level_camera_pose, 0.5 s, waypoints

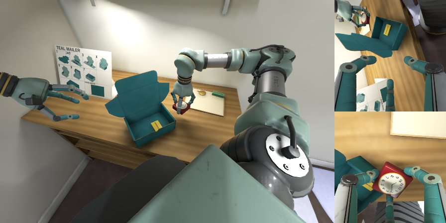R 77 449 445, 0 100 0, 70 0 -71, 68, tips 0 -35 146, 39 21 146, -42 22 147. L -325 315 310, 55 77 33, -3 41 -91, 71, tips 0 43 146, 38 -22 146, -38 -22 147. Base. Head -40 48. Camera 570, 1 75 66, 100 -1 0
R519612361500600500570500429068t500500500i500500500m500500500 L419579328555577533497541409071t500500500i500500500m500500500 B500500500 E500500

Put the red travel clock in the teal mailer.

R490615348500600499553499415054t500509498i481493496m520492496
